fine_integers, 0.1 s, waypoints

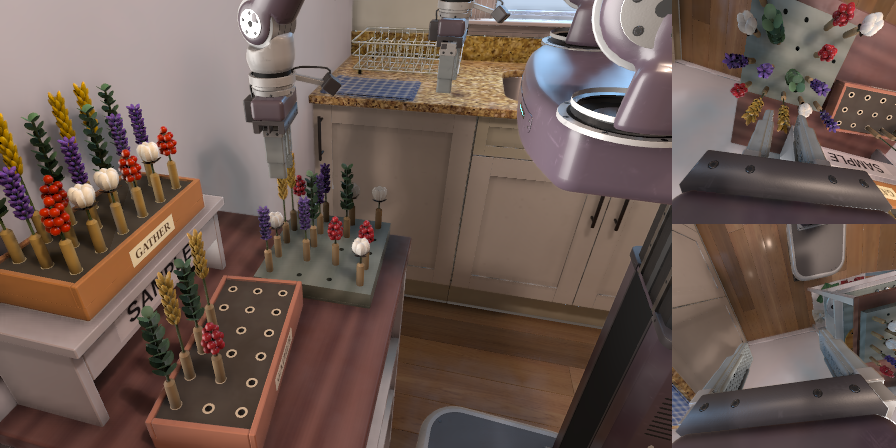R 285 -301 247, 0 0 -100, 0 100 0, 94. L 506 67 185, -1 0 -100, -19 98 0, 31. Base. Camera 196 694 511, 27 -80 -54, -95 -32 -1
28518,-30062,24727,2,-31393,-22,9400,50558,6735,18467,2943,-31139,-27,3064,0,0,0

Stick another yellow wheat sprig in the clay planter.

28459,-30028,24749,1,-31405,-13,9400,50619,6681,18286,2960,-31226,-145,3064,2,-15,-2
